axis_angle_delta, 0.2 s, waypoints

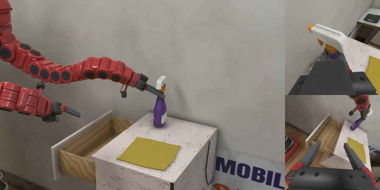R 675 -16 1036, -6 82 -57, 91 28 30, 80. L 852 423 1012, 65 56 -52, 65 -76 0, 28. Camera 1496 -917 1590, -45 81 -36, 87 49 1

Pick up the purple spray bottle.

right position: 0.0 0.0 0.0
left position: -0.2 -0.1 -0.2; rotation: -0.92 0.33 0.22 0.1; gripper: 1.0
